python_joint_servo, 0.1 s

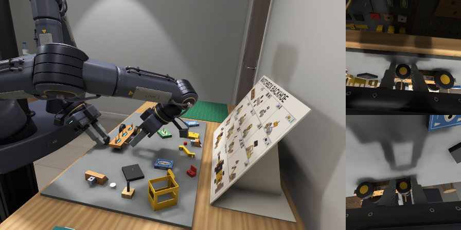R joints 4 74 45 59 -39 106 -132, 462 -48 48, -64 -1 -77, -4 -100 5, 29. L joints -76 55 -17 129 -100 34 159, 343 -47 28, 69 0 -72, 0 100 0, 29. Torso joints 463. Base. Camera 686 -623 369, -17 92 -35, 98 21 7
right.servo_j([0.073, 1.293, 0.780, 1.037, -0.673, 1.851, -2.308])
right.gripper.move(0.029)
left.servo_j([-1.330, 0.956, -0.295, 2.256, -1.737, 0.593, 2.774])
left.gripper.move(0.029)
torso.move(0.463)
base.move(0.000, 0.000, 0.000)

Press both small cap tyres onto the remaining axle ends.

right.servo_j([0.089, 1.309, 0.786, 1.070, -0.690, 1.808, -2.355])
right.gripper.move(0.000)
left.servo_j([-1.330, 0.955, -0.296, 2.256, -1.736, 0.593, 2.772])
left.gripper.move(0.001)
